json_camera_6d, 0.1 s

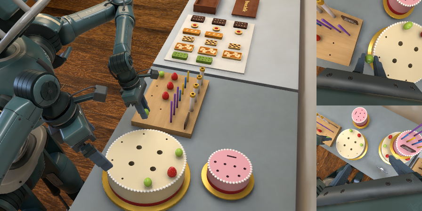R -134 88 770, 37 57 73, 43 59 -68, 110. L -45 24 1217, 34 75 56, -21 64 -74, 24. Base. Camera 1822, 0 -75 -66
{"right": {"position": [-0.134, 0.088, 0.770], "rotation": [0.821, -0.571, 0.025, 0.432, 0.591, -0.682], "gripper": 0.110}, "left": {"position": [-0.045, 0.024, 1.217], "rotation": [0.916, -0.138, -0.376, -0.206, 0.643, -0.738], "gripper": 0.024}, "base": [0.000, 0.000, 0.000]}

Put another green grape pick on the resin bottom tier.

{"right": {"position": [-0.134, 0.088, 0.770], "rotation": [0.820, -0.571, 0.024, 0.432, 0.591, -0.681], "gripper": 0.110}, "left": {"position": [-0.050, 0.051, 1.191], "rotation": [0.905, -0.107, -0.412, -0.257, 0.635, -0.729], "gripper": 0.020}, "base": [0.000, 0.000, 0.000]}
